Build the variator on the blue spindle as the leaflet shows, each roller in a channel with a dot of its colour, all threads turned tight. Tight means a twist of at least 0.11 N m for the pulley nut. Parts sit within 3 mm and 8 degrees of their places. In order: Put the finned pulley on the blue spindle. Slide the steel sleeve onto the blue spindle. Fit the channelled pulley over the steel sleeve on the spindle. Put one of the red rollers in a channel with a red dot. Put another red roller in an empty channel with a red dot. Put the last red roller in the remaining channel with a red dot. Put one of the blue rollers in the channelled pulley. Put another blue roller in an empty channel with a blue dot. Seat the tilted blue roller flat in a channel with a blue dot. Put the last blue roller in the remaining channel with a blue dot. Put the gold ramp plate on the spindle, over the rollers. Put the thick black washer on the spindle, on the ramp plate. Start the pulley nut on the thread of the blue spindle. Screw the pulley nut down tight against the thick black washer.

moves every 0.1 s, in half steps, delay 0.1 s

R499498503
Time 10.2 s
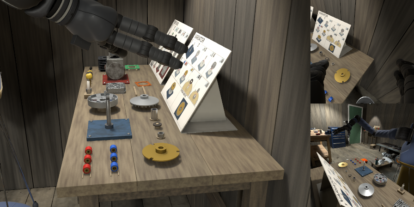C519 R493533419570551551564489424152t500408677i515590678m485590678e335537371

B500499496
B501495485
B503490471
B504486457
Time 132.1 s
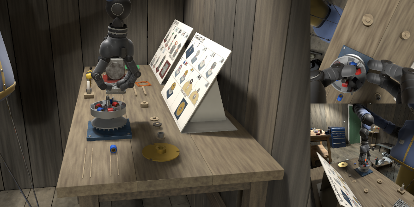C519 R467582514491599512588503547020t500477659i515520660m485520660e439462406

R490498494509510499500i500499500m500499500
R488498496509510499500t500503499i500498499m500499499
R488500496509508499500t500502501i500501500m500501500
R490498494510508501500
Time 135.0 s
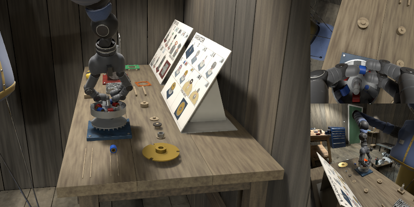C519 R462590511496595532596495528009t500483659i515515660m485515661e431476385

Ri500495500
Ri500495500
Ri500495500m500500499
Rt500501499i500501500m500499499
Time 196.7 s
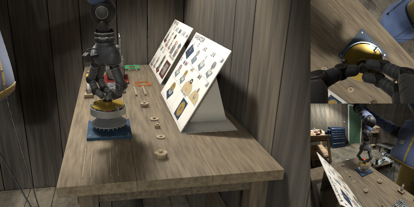C519 R463585501500600500440500580008t500483659i515516660m485510659e437458404

R495500499500602500500
R494500501502600499500e501516490
R494500501502600499500
R494500501500600500500
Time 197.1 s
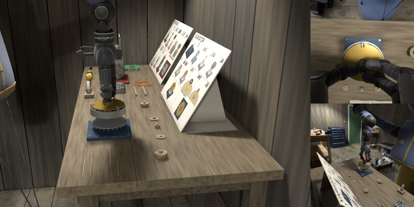C519 R462585501500600500508500600008t500483659i515516661m485511659e437461403

R494500501501602502500t500506496i500493496m500498500e504518491
R493500504500602500500
R493498504500600500500e503514493
R496500505500596500500t500504498i500494497m500498500e503514493
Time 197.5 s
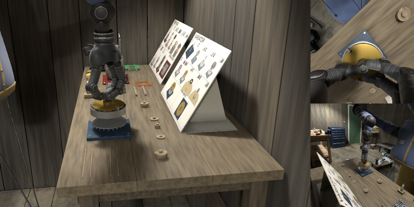C519 R462585501500600500573500568008t500483658i515517661m485511660e438464402

R496500505500566500500t500502499i500498499m500499500
R496498505500528500500t500499500i500501500m500501500
Rt500498500i500502500m500502500
R498500504500494500500t500497500i500504500m500504500
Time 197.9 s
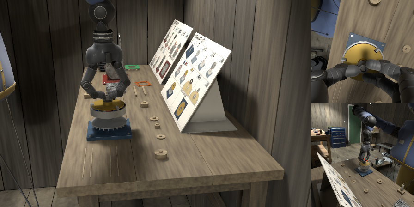C519 R462585501500600500594500535010t500482658i515517661m485512660e438465401

R498500504500460500500t500496500i500505500m500505500
R499498503500424500500t500494500i500506500m500511500e497494499
R499496503499406498500t500496500i500502499m500510500
R499496503499402498500m500506500e495488503
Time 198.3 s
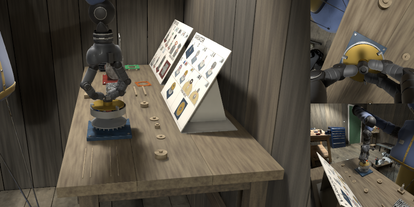C519 R462585501500600500575500566021t500477658i515523661m485519659e438463402

R499500503497402499500
R501498502497402499500
R501496502500402500500e495490503
R499496503500402500500
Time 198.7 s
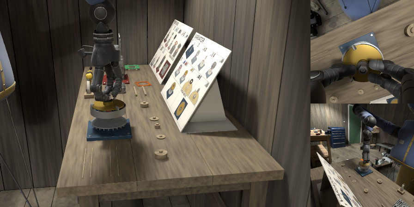C519 R462585501500600500515500599024t500476658i515523660m485523659e437461403

R499498503499402498500
R499498503499402498500e496490505
R499498503497402499500
R499496503497402499500
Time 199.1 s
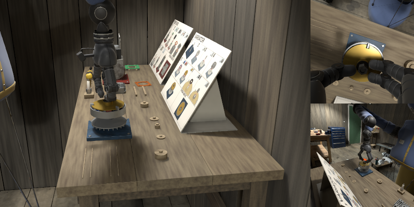C519 R462585501500600500447500585024t500476658i515523660m485523659e436458404

R498498504500402500500e496494500
R499498503500402500500
R498498504499402498500e496488505
R498498504497400499500
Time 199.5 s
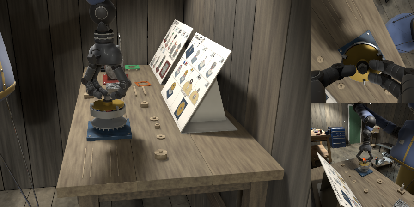C519 R462585501500600500404500529024t500476658i515523660m485523659e436455405

R498496504497398499500e496488505
R498498504500398500500e493488504
R498498504500398500500
R497498502500398500500
